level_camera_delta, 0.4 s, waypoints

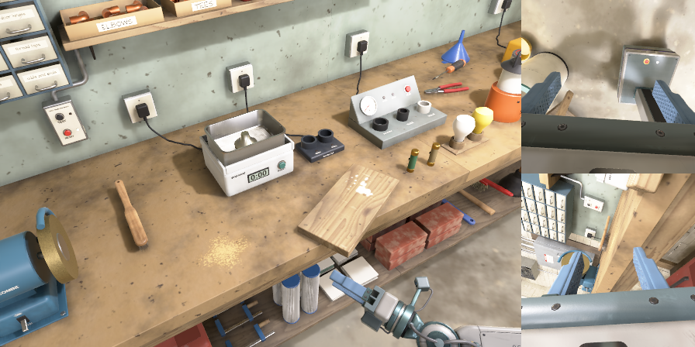R 122 681 440, -78 -7 62, 19 92 34, 59. L -173 396 -251, 0 100 0, 29 0 96, 110. Camera 703, -4 64 76, 100 6 0

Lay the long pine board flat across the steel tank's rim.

R558510537468554530500 L500500500500500500500
